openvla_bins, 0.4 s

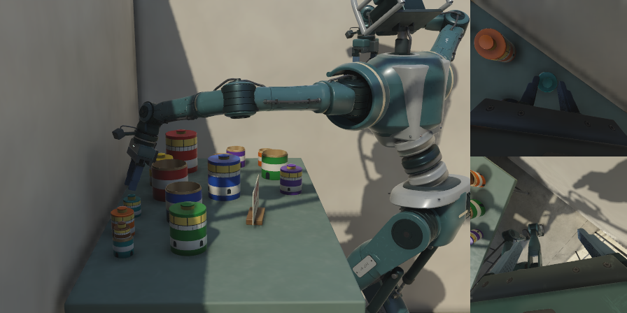R 474 -311 2116, 0 96 27, 67 -20 71, 110. L -294 77 1628, -32 94 12, -39 -25 89, 37. Base. Camera 602, 0 -96 -27

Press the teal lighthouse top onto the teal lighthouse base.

128 128 128 128 128 128 255 128 149 134 128 128 128 86 128 128 128
